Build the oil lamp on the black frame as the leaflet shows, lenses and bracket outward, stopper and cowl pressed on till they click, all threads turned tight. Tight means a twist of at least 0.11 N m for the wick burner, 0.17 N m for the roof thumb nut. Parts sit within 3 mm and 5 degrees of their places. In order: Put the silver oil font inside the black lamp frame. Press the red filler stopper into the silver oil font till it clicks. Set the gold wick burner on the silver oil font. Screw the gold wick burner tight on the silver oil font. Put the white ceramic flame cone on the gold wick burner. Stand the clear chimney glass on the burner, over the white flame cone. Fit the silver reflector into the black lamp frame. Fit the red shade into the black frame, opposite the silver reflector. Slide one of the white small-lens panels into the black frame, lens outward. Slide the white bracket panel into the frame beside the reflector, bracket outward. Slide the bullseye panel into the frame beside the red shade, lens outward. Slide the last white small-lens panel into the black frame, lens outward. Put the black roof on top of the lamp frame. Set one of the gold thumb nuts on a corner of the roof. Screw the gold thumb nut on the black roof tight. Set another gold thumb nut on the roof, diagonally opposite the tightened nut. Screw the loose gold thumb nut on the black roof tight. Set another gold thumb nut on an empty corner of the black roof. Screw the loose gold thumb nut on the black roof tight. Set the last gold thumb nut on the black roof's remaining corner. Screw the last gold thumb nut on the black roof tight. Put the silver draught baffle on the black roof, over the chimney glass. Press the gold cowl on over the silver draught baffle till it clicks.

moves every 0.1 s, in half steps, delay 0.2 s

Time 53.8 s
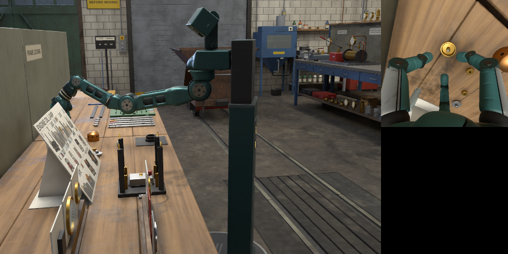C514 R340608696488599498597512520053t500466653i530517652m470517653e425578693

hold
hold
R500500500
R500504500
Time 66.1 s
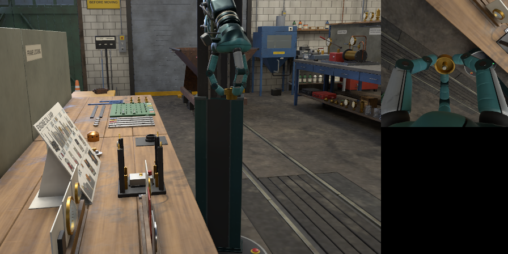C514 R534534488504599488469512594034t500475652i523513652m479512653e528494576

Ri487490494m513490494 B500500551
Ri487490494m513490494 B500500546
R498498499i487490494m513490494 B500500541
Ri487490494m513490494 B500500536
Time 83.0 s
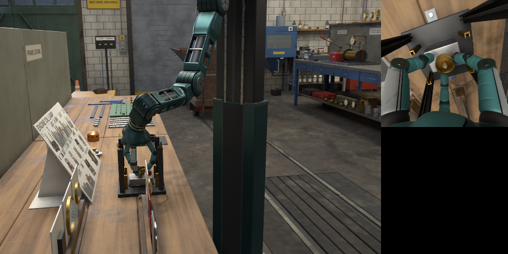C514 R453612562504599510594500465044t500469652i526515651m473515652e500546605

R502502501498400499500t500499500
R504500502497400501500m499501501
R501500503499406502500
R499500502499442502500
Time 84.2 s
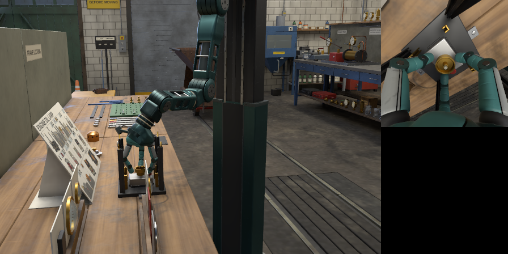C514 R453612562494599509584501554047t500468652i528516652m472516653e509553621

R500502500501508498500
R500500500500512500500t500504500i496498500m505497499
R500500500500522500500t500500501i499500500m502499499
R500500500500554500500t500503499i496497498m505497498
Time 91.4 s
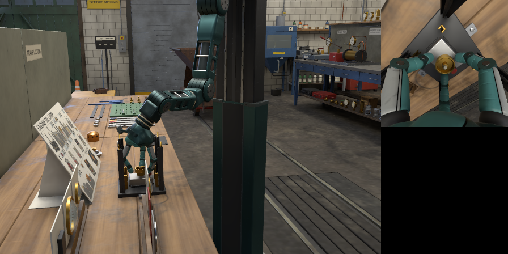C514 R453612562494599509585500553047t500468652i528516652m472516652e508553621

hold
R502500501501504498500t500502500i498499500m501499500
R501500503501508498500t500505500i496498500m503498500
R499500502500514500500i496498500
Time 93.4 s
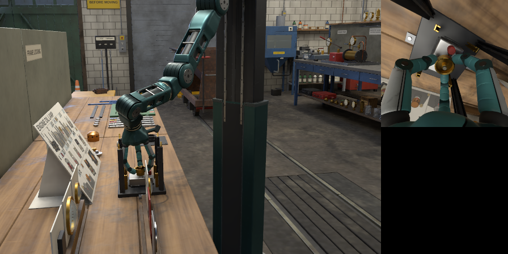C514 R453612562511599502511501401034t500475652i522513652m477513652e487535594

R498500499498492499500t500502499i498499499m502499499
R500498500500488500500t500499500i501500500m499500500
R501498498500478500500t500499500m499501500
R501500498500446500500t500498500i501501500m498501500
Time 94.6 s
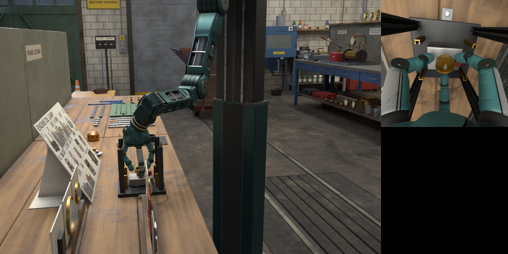C514 R453612562502599511600499493046t500468652i527516652m473516652e504549611

R502500501497408501500
R501500503499444502500
R499500502499480502500
hold
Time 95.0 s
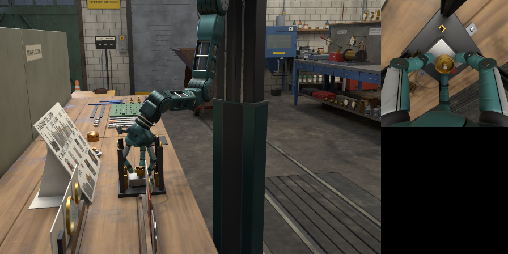C514 R453612562494599509585500552047t500468652i528516652m473516652e508553621

hold
R500502500501504498500t500502500i498499500m501499500
R500502500501508498500t500504500i496498500m503498500
R500500500500514500500t500504500
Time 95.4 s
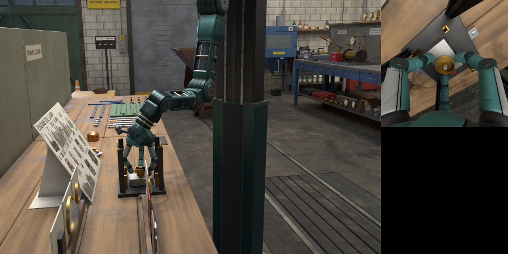C514 R453612562495599509585500553047t500468652i528516652m473516652e508553621

R502500501500522500500t500504500i496498500m503498500
R500500500500552500500t500503500i497498500m503498500
R498500499500584500500i497498499
R499500497500598500500t500505498i494496497m507496497
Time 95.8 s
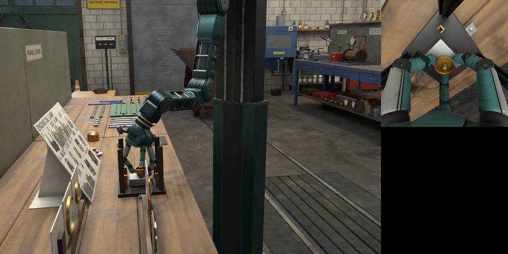C514 R453612562498599510597500524037t500473652i523513652m476514652e507552618

R498500499502602501500t500508497i490494496m511494496
R498500499503602499500
R498498499501602498500
R498498499500600500500m509495497
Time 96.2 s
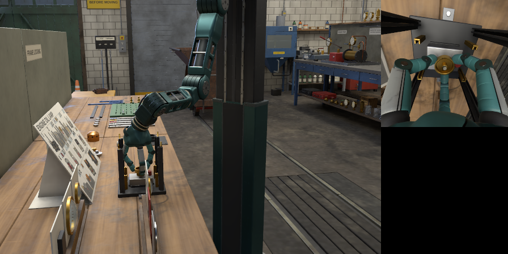C514 R453612562506599509586499450035t500475652i522513652m477513652e500547606

R498498499500600500500m509495496
R498498499501600498500
R496498500501594498500
R497498501501560498500
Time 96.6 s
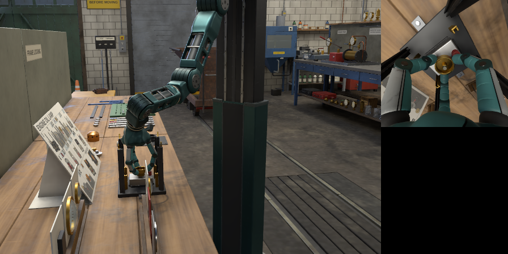C514 R453612562510599503537500407035t500475652i522513652m477513652e491539597

hold
hold
Rt500503499i494496498m505497498
Ri495497498m504498498
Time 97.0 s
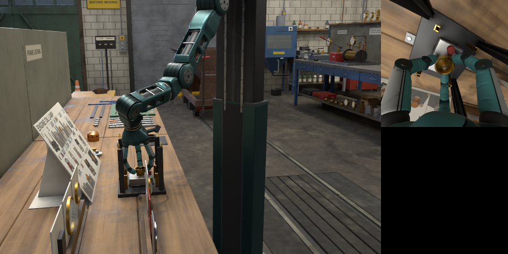C514 R453612563511599501511500401035t500475652i522513652m477513652e487536595

R499500497500496500500t500501500i498499500m502499500
R499500497500492500500t500500499i501500500m500500499
R498500499500488500500t500499500m499501500
R500500500500478500500t500499500i501501500m498501500
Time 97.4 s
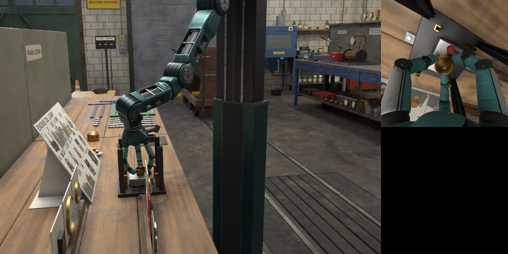C514 R453612562511599502514500401037t500473652i523513652m477513652e487535594

R501500498500446500500t500498500i501501499m497502500
R501500498500416500500t500497500i502501499
R503500499500402500500
R504500500500400500500
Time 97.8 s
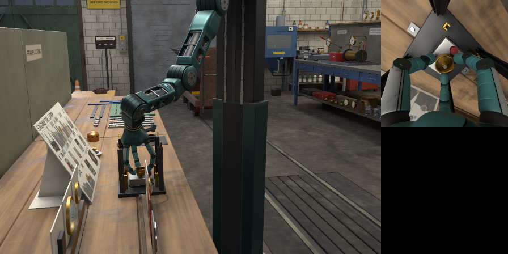C514 R453612562509599506559500419043t500470652i526515652m474515651e492539597

R502500501497400501500t500499500i501501500
R501502503497400501500t500498500m499501501
R502502501500398500500i501501501
R502500501500400500500
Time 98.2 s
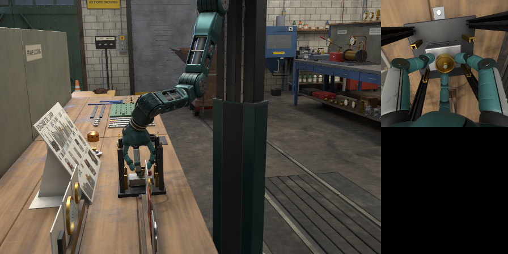C514 R453612562503599511599499483046t500469652i527516652m473516652e502548608

R502500501497400501500
R502500501497406501500m499500500
R499500502499442502500
hold
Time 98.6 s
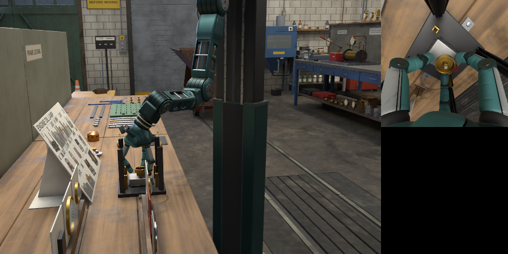C514 R453612562495599509586500551047t500468652i528516653m472516652e508553620

hold
hold
R502500501501504498500t500502500i497498500m502499500
R502500501501508498500t500504500i495497500m504498500
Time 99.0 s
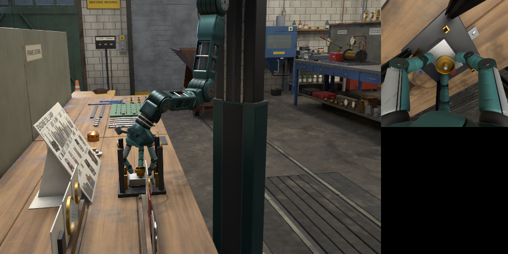C514 R453612562494599509585500553048t500468652i528516653m472516652e508553621

R502500501500514500500m504498500
R500500500500522500500t500504501i496498500m504498500
R500502500500552500500t500501500i497498499m502499499
R498502499500584500500t500504499i493496497m506497498
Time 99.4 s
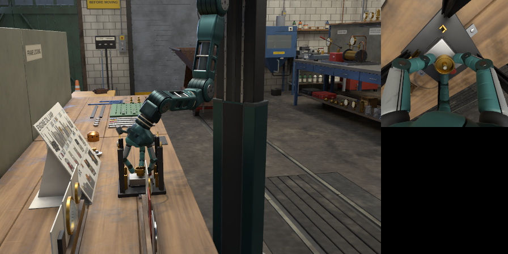C514 R453612562497599510592499539038t500473653i523513653m476514652e508553620

R499500497500598500500t500507497i490494495m510494496
R497498497500602500500t500507497i489494495m511494496
R496498498502602501500i490494496
R496498500503602499500
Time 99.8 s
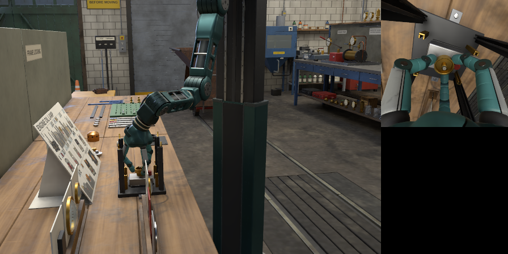C514 R454612562503600509597499477035t500474652i521512652m477513652e503548609

R496498500501602498500
R497498497500600500500
R497500497502602501500t500504499m511494495
R496500498501594498500
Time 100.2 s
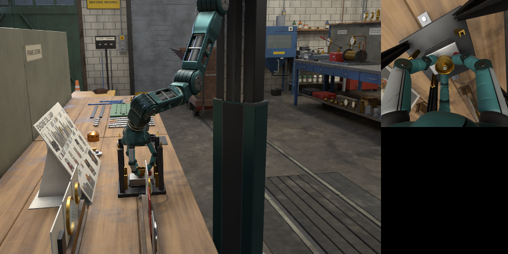C514 R454612563509599505554499416034t500475651i522512652m477514652e493541598

R496498498501558498500i490495496
R498498499501522498500t500505498i490495496
hold
hold
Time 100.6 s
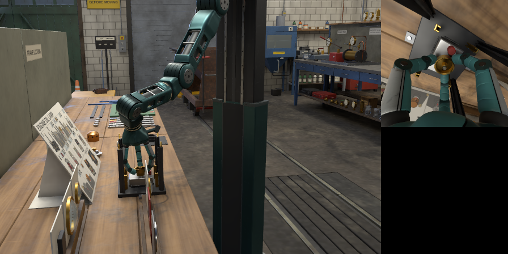C514 R453612562511599502511501401034t500475651i522512652m477513652e487535594

hold
hold
hold
R497498497
hold
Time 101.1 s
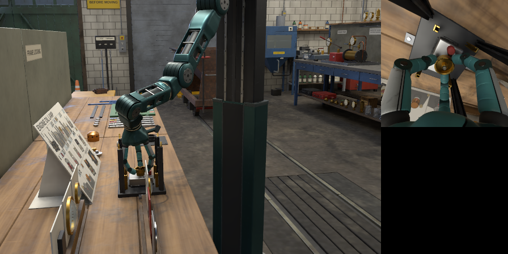C514 R453612562511599502511500401034t500474651i522512652m477513652e487535594

hold
R498500499
hold
R498500499499498502500t500502499i494497498m505497498
R499500497499494502500t500499500i499500500m500500501
R499500497500490500500i501500500m499500500
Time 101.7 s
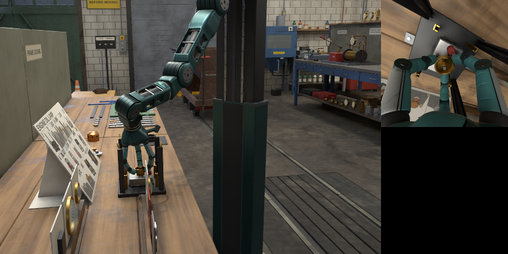C514 R453612562511599501512500401035t500474651i522513652m477513652e487535594

R498500499500484500500t500499500i502501500m499501500
R501502498500464500500t500498500i502501500m498501500
R501502498498430499500t500498500i502501500m497502500
R501500498498406499500t500498500
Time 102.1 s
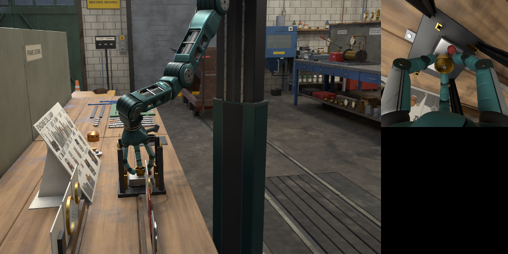C514 R453612562511599503522500402039t500472652i524514652m476514652e489536595

R504500502499400502500
R504500502499400502500t500500499
R502500501500400500500t500501500
R502500501500400500500t500499501i502501500
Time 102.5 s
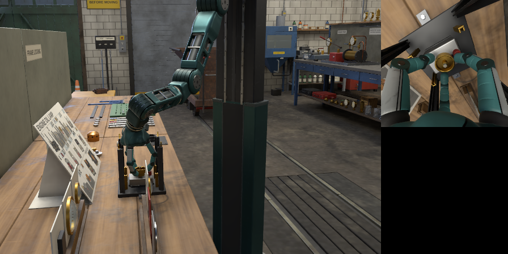C514 R453612562506599509585499447044t500470652i526515652m473515652e498545603

R502502501499398502500m499500500
R502502501497398501500
R501500503498400499500t500499500
R501500503499424502500
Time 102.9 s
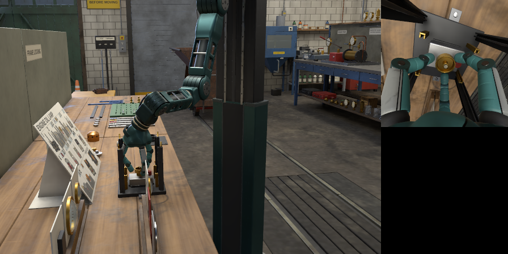C514 R453612562499599511598499522046t500469652i527516653m473516652e506551616

R500500500499464502500t500499500
Rm499500500
Ri501500500
hold
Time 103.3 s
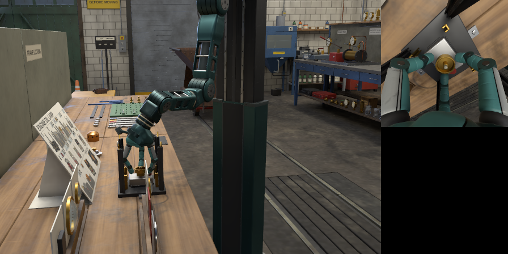C514 R453612562494599509584500554047t500468652i527516653m472516652e508553621

hold
R501500503
R502502505
hold
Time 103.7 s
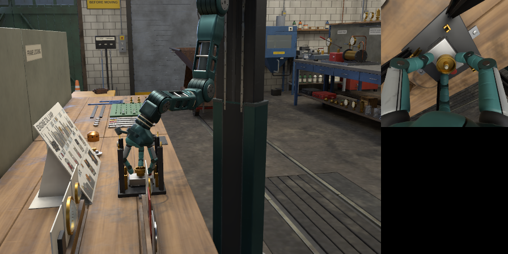C514 R453612562495599509585500553048t500468652i528516653m472516652e508553621

hold
hold
R500500500500504500500t500505500i495497500m504498500
R500500500500508500500
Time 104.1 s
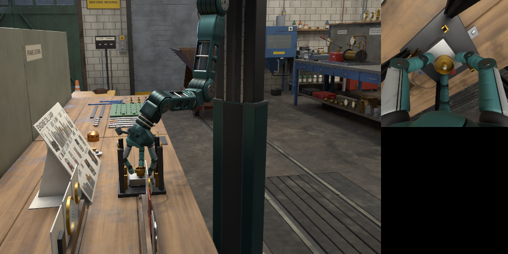C514 R453612562495599509585500553048t500468652i528516653m472516652e508553621

R501500498500512500500t500505500m504498500
R501500498500522500500t500501500i499499500m501500500
R498500499500552500500t500504499i495497498m505497498
R498500499501584498500t500506498i491495497m508496497
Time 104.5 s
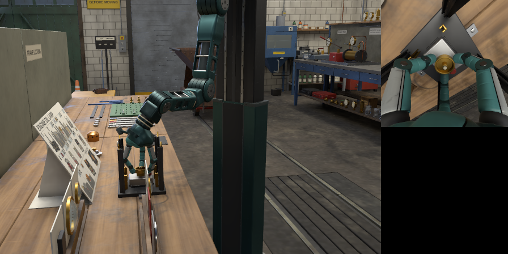C514 R453612562496599509590500544038t500473652i524514653m476514652e508553620

R498500499500598500500t500505498i493496497m506497498
R498498499502602501500t500505498m506496498
R498498499502602501500t500506498i492496497m508496497
R498498499500602500500i491495497m509495497
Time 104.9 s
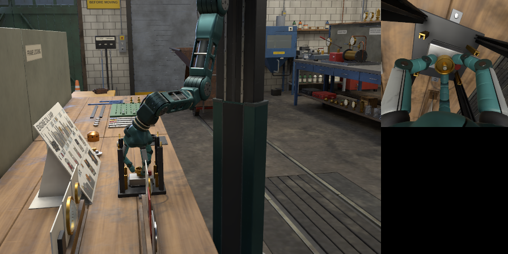C514 R453612562503599510597499477035t500474652i522513652m477513652e502548609

R498498499501602498500t500507497i490494496m510494496
R498500495501602498500t500505498m512493495
R497500497503602499500
R496500498500594500500t500506498i491496497
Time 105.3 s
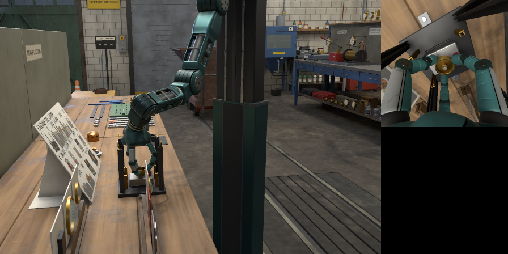C514 R454612563509599505554500416034t500475651i521512652m476514652e493540598

R496500498500560500500
hold
hold
hold
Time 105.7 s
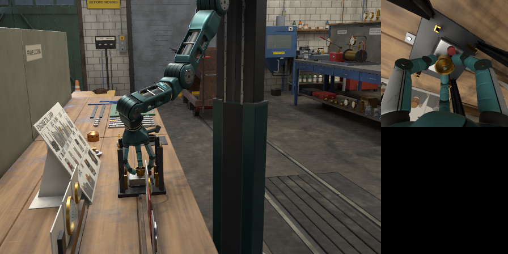C514 R453612563510599502511500401034t500475652i521512652m477513652e487536595

R499500497500496500500t500505498i493497497m508495497
R499500497500492500500t500502499i498499499m503498499
R498500499498486499500t500499500i501500500m499500500
R498500499498478499500t500499500i501501500m499501500
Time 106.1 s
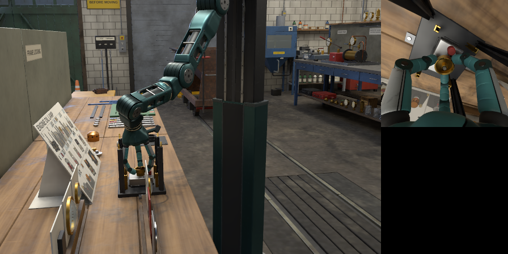C514 R453612562510599502514501401035t500475652i522513652m476514652e487536594

R499500497500448500500t500498500i501501500m498501500
R502500496500416500500t500498500i501501500m498501500
R503502499500400500500t500496500i502501500m497502500
R502502501499400502500m499501500
